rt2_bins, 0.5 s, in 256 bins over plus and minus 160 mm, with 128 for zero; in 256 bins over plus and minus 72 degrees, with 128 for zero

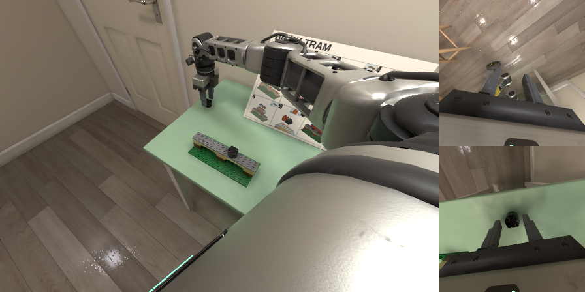R 585 -352 30, 0 0 -100, 40 -92 0, 46. L 279 400 171, 0 0 -100, 88 -48 0, 46. Base. Head -37 53. Camera 99 -45 459, 48 -37 -80, -60 -80 0

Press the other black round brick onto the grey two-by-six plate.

0 128 128 121 128 128 128 150 128 128 128 128 128 128 148 128 128 128 128 128
